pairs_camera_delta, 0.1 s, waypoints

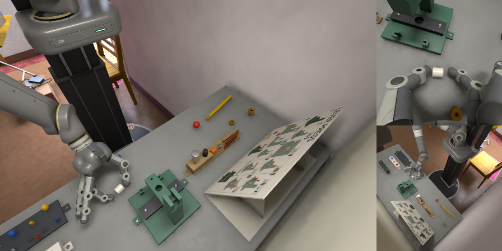R -238 208 663, 46 82 34, -59 57 -57, 41, tips 0 -33 176, 30 124 157, 0 31 178, -30 124 157. Camera 667, 0 -64 -76

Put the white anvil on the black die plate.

position x=-1 y=-1 z=+4 rotation rx=-0.1 ry=-0.1 rz=+0.2 grip=-10 thumb thumb_x=+0 thumb_y=+5 thumb_z=+0 index index_x=+0 index_y=+0 index_z=+0 middle middle_x=+0 middle_y=-6 middle_z=+0 ring ring_x=+0 ring_y=+0 ring_z=+1
